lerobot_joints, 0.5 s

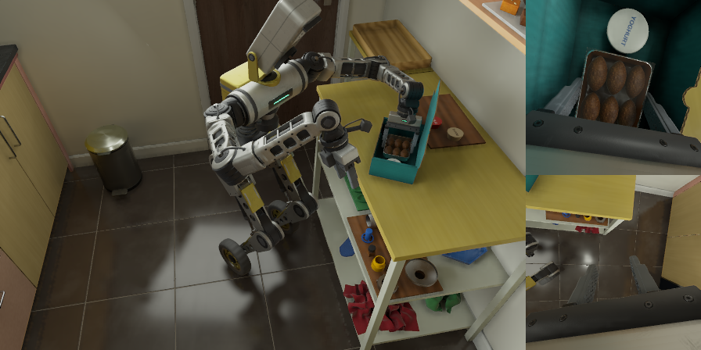R joints 104 35 -66 81 -91 104 -27, 527 -173 251, 31 16 -94, 92 -30 25, 50. L joints 59 62 -49 106 -91 88 -27, 451 261 34, 15 -32 -94, -91 -42 0, 89. Torso joints 323. Base. Camera 924 -836 1043, -52 47 -72, 70 72 -4
{"right_j1.pos": 103.9, "right_j2.pos": 35.0, "right_j3.pos": -65.6, "right_j4.pos": 80.6, "right_j5.pos": -90.7, "right_j6.pos": 104.4, "right_j7.pos": -26.5, "right_grip.pos": 45, "left_j1.pos": 59.4, "left_j2.pos": 62.3, "left_j3.pos": -48.7, "left_j4.pos": 106.0, "left_j5.pos": -90.6, "left_j6.pos": 88.3, "left_j7.pos": -26.6, "left_grip.pos": 81, "t1.pos": 323.3, "forward.pos": 0.0, "left.pos": 0.0, "turn_left.pos": 0.0}

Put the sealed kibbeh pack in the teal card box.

{"right_j1.pos": 103.9, "right_j2.pos": 35.0, "right_j3.pos": -65.6, "right_j4.pos": 80.6, "right_j5.pos": -90.7, "right_j6.pos": 104.4, "right_j7.pos": -26.5, "right_grip.pos": 45, "left_j1.pos": 58.5, "left_j2.pos": 62.4, "left_j3.pos": -49.0, "left_j4.pos": 106.0, "left_j5.pos": -91.0, "left_j6.pos": 87.5, "left_j7.pos": -26.9, "left_grip.pos": 92, "t1.pos": 323.4, "forward.pos": 0.0, "left.pos": 0.0, "turn_left.pos": 0.0}
